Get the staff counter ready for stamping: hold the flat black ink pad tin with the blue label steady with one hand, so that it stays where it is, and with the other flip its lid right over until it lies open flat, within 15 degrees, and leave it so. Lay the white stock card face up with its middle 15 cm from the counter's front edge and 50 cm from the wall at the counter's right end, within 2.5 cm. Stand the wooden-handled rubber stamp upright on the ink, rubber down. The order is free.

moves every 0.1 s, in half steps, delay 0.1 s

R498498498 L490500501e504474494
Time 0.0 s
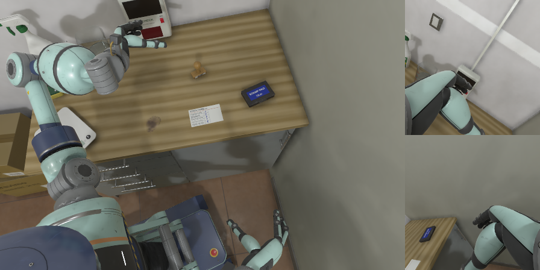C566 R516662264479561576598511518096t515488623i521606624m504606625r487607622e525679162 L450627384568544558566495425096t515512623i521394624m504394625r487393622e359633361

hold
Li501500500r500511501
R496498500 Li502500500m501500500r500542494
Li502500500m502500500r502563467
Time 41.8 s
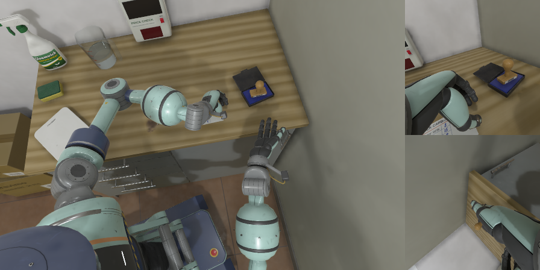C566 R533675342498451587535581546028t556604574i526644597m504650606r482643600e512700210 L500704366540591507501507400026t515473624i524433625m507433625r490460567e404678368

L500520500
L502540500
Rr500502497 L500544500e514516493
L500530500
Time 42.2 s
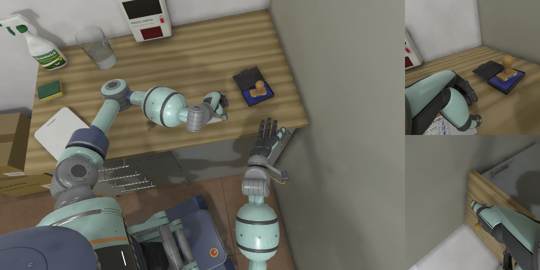C566 R533675342498451587535581546028t556604574i526644597m504650606r482643600e512700210 L501708366540591507501507400026t515473624i524433625m507433625r490460567e404680368

L498516500
hold
Rr500503497
Lm499500500
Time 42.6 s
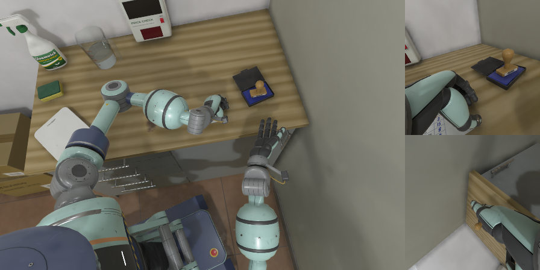C566 R533675342498451587535581546028t556604574i526644597m504650606r483642601e512700210 L501712367541591508501508400026t515473624i524433625m507433625r490460567e403680368

Rr500503496 L494502498
Rr500502497 L480504495502502502500
Rr500500499 L462506494504504500500
Rr500499501 L444506497504506500500
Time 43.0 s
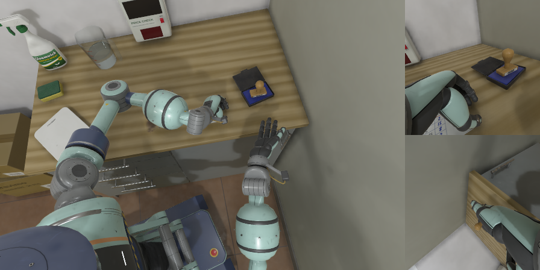C566 R533675342498451587535581546028t556604574i526644597m504650606r482646597e512700210 L500712366540591508500509400026t516473624i524433625m506433625r490460567e402680368

L434504501502510500500t498501501
L430504502500512502500m500500501
L430504502498512502500
L430504504498512502500t496502500
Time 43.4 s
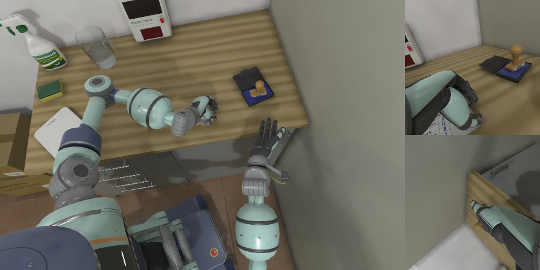C566 R533675342498451587535581546028t556604574i526644597m504650606r483645597e512700210 L489712366541591507494511401024t518472624i524433625m506433625r490460567e388674369

L430504506500512502500
L429504508500512502500t495502500
L433504509498512500500t495503500
L444504507498510500500
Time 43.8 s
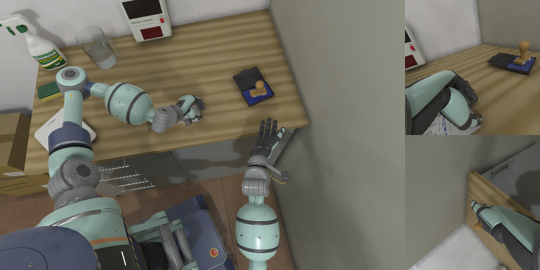C566 R533675342498451587535581546028t556604574i526644597m504650606r483645598e512700210 L474712367542591503484510402025t516472624i524433625m506433626r490460567e369655367

L456504506500506502500
L474506503
Lt495502500
hold
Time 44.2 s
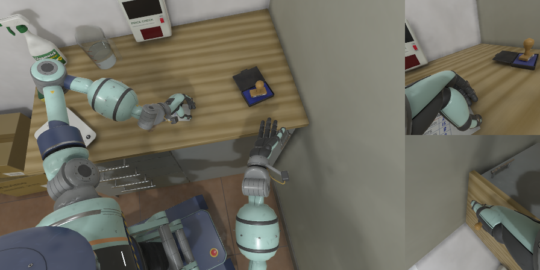C566 R533675341498451587535581546028t556604574i526644597m504650606r483645598e512700210 L467712368541591501481510402025t516473624i524433625m506433626r490460567e364647365

hold
L498480500
Rm500499500 L504452500500500500500t495505501i500498500m499498500
Rm500503496 L512418503t500506500i500495500m500495499
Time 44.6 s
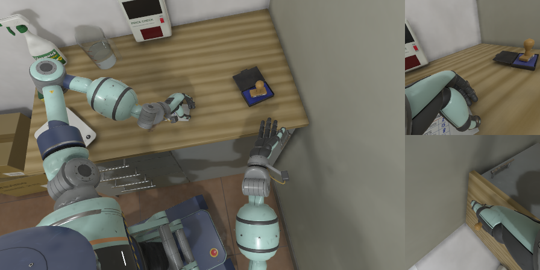C566 R533675342498451587535581546028t556604574i526644597m504649607r483645598e512700210 L468708368541591501481510402028t511476625i524432625m506432626r490460567e363646365

L516402501t503507500i500492500m500492500
L518406501t504508500i500490500m500490500
L518420503t502510500i500489500m500489500
L514440503t501507500i500493500
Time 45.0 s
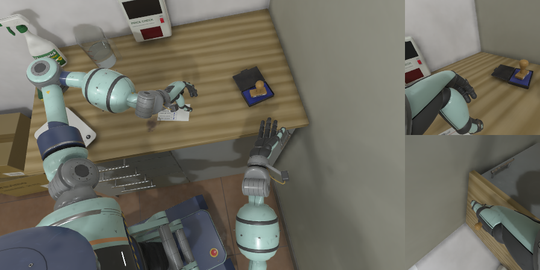C566 R533675342498451587535581546028t556604574i526644597m504650607r483645598e512700210 L472690369541591501481510402050t515485625i524421625m506421625r490460567e364647366

L508460502
L502478500
hold
hold
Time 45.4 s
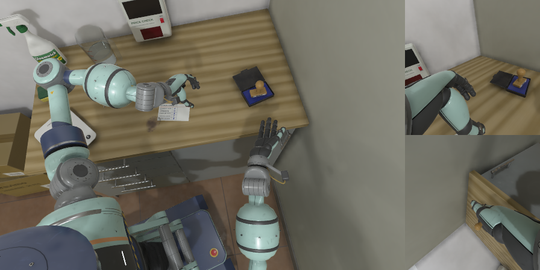C566 R533675342498451587535581546028t556604574i526644597m504650606r483645598e512700210 L473684369541591501481510402057t515489625i524418625m506417625r490460567e366649367

hold
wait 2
L496500502
L494500502
hold
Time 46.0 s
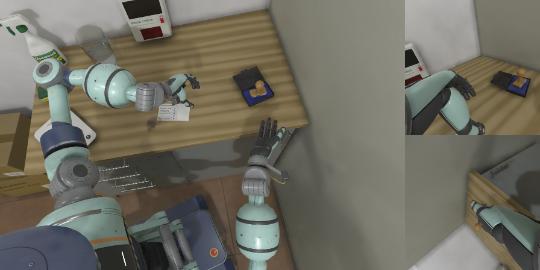C566 R533675342498451587535581546028t556604574i526644597m504650606r483645598e512700210 L473684369541591501481510402057t515489625i524418625m506417625r490460567e366649367

hold
hold
hold
hold
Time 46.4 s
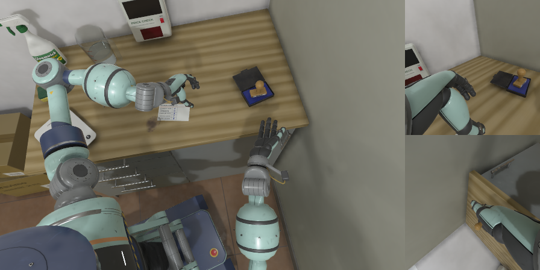C566 R533675342498451587535581546028t556604574i526644597m504650606r483645598e512700210 L473684369541591501481510402057t515489625i524418625m506417625r490460567e366648366

hold
hold
hold
hold
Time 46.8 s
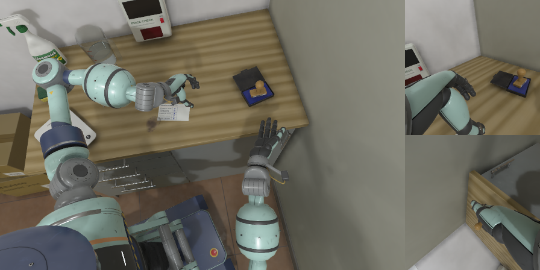C566 R533675342498451587535581546028t556604574i526644597m504650606r483645598e512700210 L473684369541591501481510402057t515489625i524418625m506417625r490460567e366648366

hold
hold
hold
hold
hold
hold
hold
hold
hold
hold
hold
hold
hold
hold
hold
hold
hold
hold
hold
hold
hold
hold
hold
hold
hold
hold
hold
hold
hold
hold
hold
hold
hold
hold
Rm500499500
Rm500503496
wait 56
Rm500499500
Rm500503496
hold
hold
hold
hold
hold
hold
hold
hold
hold
hold
hold
hold
hold
hold
hold
hold
hold
hold
hold
hold
hold
hold
hold
hold
hold
hold
hold
hold
hold
hold
hold
hold
hold
hold
hold
hold
hold
hold
hold
hold
hold
hold
hold
hold
hold
hold
hold
hold
hold
hold
done
